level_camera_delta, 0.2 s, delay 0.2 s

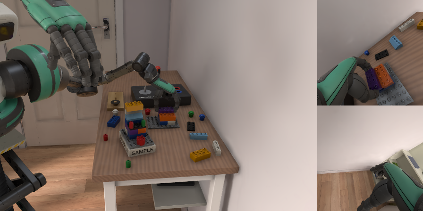R -148 152 462, 0 100 0, 85 0 -53, 96, tips 15 -12 123, 21 106 124, 4 106 125, -13 107 122, -28 104 102. L 47 479 989, -1 100 0, -99 -1 -15, 57, tips 15 -12 125, 24 -84 126, 7 -85 125, -10 -42 56, -22 -42 51. Base. Camera 537, 2 43 90, 100 -4 0

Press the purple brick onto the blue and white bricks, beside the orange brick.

R500500500 L499510499500500500485t504454486i498525496m499524494r500500500l501500500 B500500500
